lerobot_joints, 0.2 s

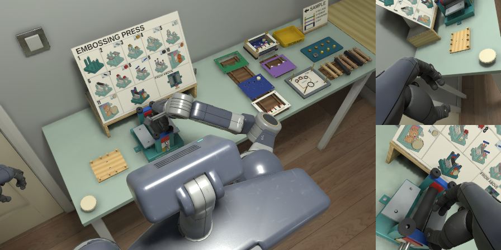R joints 45 67 -71 108 43 -90 49, 514 -162 142, -1 1 -100, 100 0 -1, 32, tips 20 22 125, 24 69 126, 6 69 125, -10 40 66, -22 39 59. L joints 72 86 -71 78 112 -85 -53, 483 358 201, 0 0 -100, -50 87 0, 33, tips 15 -23 124, 24 -71 126, 6 -71 126, -10 -40 66, -22 -39 59. Torso joints 528. Base. Camera -151 131 1124, 50 -31 -81, -52 -85 0
{"right_j1.pos": 44.7, "right_j2.pos": 66.7, "right_j3.pos": -71.0, "right_j4.pos": 107.9, "right_j5.pos": 42.7, "right_j6.pos": -90.5, "right_j7.pos": 48.9, "right_grip.pos": 33, "right_thumb_x.pos": 19.6, "right_thumb_y.pos": 22.2, "right_thumb_z.pos": 124.8, "right_index_x.pos": 23.6, "right_index_y.pos": 69.1, "right_index_z.pos": 125.7, "right_middle_x.pos": 6.2, "right_middle_y.pos": 69.0, "right_middle_z.pos": 125.3, "right_ring_x.pos": -9.8, "right_ring_y.pos": 40.3, "right_ring_z.pos": 65.7, "right_little_x.pos": -21.6, "right_little_y.pos": 39.3, "right_little_z.pos": 59.2, "left_j1.pos": 72.3, "left_j2.pos": 85.5, "left_j3.pos": -71.3, "left_j4.pos": 77.9, "left_j5.pos": 111.7, "left_j6.pos": -85.3, "left_j7.pos": -53.0, "left_grip.pos": 34, "left_thumb_x.pos": 15.1, "left_thumb_y.pos": -23.1, "left_thumb_z.pos": 124.0, "left_index_x.pos": 24.1, "left_index_y.pos": -70.9, "left_index_z.pos": 125.5, "left_middle_x.pos": 5.9, "left_middle_y.pos": -71.2, "left_middle_z.pos": 125.7, "left_ring_x.pos": -9.8, "left_ring_y.pos": -40.0, "left_ring_z.pos": 65.9, "left_little_x.pos": -21.5, "left_little_y.pos": -39.5, "left_little_z.pos": 59.3, "t1.pos": 527.8, "forward.pos": 0.0, "left.pos": 0.0, "turn_left.pos": 0.0}

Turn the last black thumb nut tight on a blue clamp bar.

{"right_j1.pos": 48.2, "right_j2.pos": 66.5, "right_j3.pos": -71.2, "right_j4.pos": 108.0, "right_j5.pos": 43.7, "right_j6.pos": -88.7, "right_j7.pos": 46.2, "right_grip.pos": 26, "right_thumb_x.pos": 15.6, "right_thumb_y.pos": 29.2, "right_thumb_z.pos": 123.8, "right_index_x.pos": 23.6, "right_index_y.pos": 69.0, "right_index_z.pos": 125.8, "right_middle_x.pos": 6.2, "right_middle_y.pos": 69.0, "right_middle_z.pos": 125.3, "right_ring_x.pos": -9.9, "right_ring_y.pos": 40.3, "right_ring_z.pos": 65.7, "right_little_x.pos": -21.7, "right_little_y.pos": 39.4, "right_little_z.pos": 59.2, "left_j1.pos": 72.5, "left_j2.pos": 85.4, "left_j3.pos": -71.3, "left_j4.pos": 78.3, "left_j5.pos": 111.6, "left_j6.pos": -85.2, "left_j7.pos": -52.9, "left_grip.pos": 35, "left_thumb_x.pos": 15.4, "left_thumb_y.pos": -22.7, "left_thumb_z.pos": 124.0, "left_index_x.pos": 24.6, "left_index_y.pos": -70.8, "left_index_z.pos": 125.5, "left_middle_x.pos": 5.9, "left_middle_y.pos": -71.1, "left_middle_z.pos": 125.7, "left_ring_x.pos": -9.9, "left_ring_y.pos": -39.9, "left_ring_z.pos": 65.8, "left_little_x.pos": -21.2, "left_little_y.pos": -39.4, "left_little_z.pos": 59.0, "t1.pos": 529.0, "forward.pos": -0.1, "left.pos": -0.2, "turn_left.pos": 0.0}
